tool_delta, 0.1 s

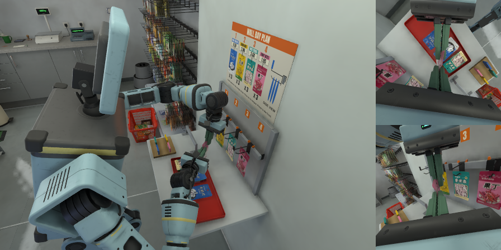R 70 634 667, 44 8 89, 90 -1 -44, 2. L 92 612 699, -13 99 -11, -79 -4 61, 2. Base. Camera 1674, 0 59 80, 100 0 0

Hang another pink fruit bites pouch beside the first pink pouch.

R500500500500500500498 L500502500500500481499 B500500500
